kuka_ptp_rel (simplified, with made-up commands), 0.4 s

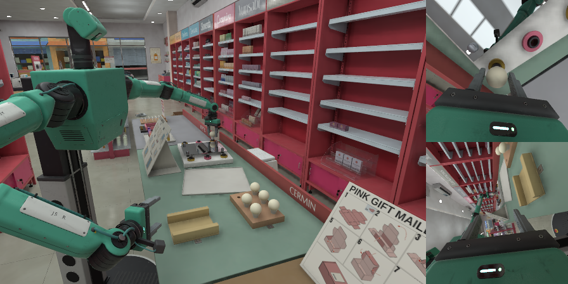R joints 54 86 -98 105 3 56 -46, 412 -349 183, 22 96 -16, 0 -16 -99, 74. L joints 67 73 -93 46 104 -68 -150, 484 814 90, 0 -1 -100, -86 50 0, 54. Torso joints 753. Base. Camera 646 -1005 618, -8 95 -30, 100 8 -2

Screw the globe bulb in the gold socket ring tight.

R: PTP_REL {A1 0.06, A2 0.07, A3 0.03, A4 0.08, A5 -0.04, A6 -0.02, A7 0.11}
L: PTP_REL {A1 0.95, A2 0.13, A3 -1.53, A4 0.17, A5 0.90, A6 0.45, A7 40.56}
